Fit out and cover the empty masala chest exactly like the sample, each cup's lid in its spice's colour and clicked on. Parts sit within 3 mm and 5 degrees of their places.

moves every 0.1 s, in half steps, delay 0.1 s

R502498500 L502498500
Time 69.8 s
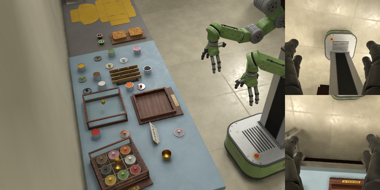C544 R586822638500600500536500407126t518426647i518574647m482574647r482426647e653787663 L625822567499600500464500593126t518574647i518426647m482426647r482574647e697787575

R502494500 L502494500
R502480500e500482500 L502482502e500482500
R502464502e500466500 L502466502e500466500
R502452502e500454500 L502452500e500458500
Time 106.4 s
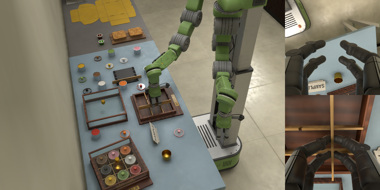C544 R495838572500600500526500404000t519493646i518507646m482506646r482493646e537777638 L575809489500600500488500401027t518522647i518479647m482479647r482521647e585770562

R501504510
R501504508
R500502504
R500504500
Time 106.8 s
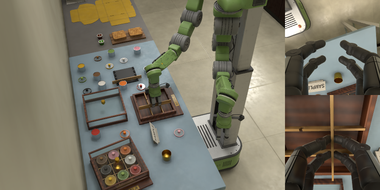C544 R495839573500600499526499404000t519493646i518507646m482507646r482493646e537778638 L575810488500600500488500401027t518522647i518479647m482479647r482521647e585770562

hold
R502498502
hold
hold
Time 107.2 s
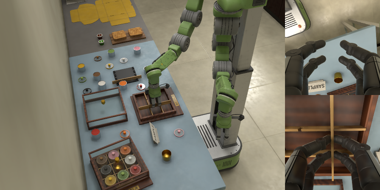C544 R495839573500600499526500404000t519493646i518507646m482507646r482493646e537778638 L575809489500600500488500401027t518522647i518479647m482479647r482521647e585770562

R502508502
R502520502
R502524502
R502520502t500523486i500465476m500467477r500535477
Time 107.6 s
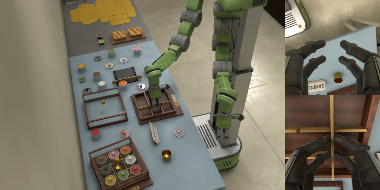C544 R495842573500600500526500404000t519493646i518507646m482507646r482493646e537778638 L575810488500600500488500401027t518522647i518479647m482479647r482521647e585770562

R500510502t500508496i500486494m500487494r500513494
Rt500499500i500500501m500500501r500500501
Rt500499500i500501500m500501500r500499500
R502502504t500499500i500502500m500501500r500499500
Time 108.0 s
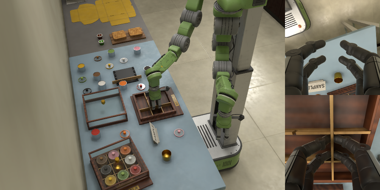C544 R495844572500600499526500404000t519492646i518508647m482507646r482491647e537778638 L575809489500600500488500401027t518522647i518479647m482479647r482521647e585770562

Rt500499499i500502499m500502499r500499499
Rt500495499i500506499m500506499r500495499
Rt500493500i500507500m500507500r500494500
Rt500495501i500505500
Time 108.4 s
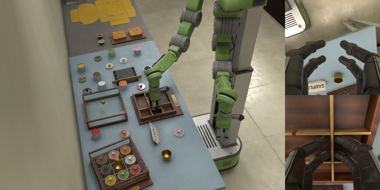C544 R495845573500600500526500404006t519489646i518511646m482510646r482489646e537779638 L575810488500600500488500401027t518522647i518479647m482479647r482521647e585770562

hold
Rr500499500
R500498502
hold
hold
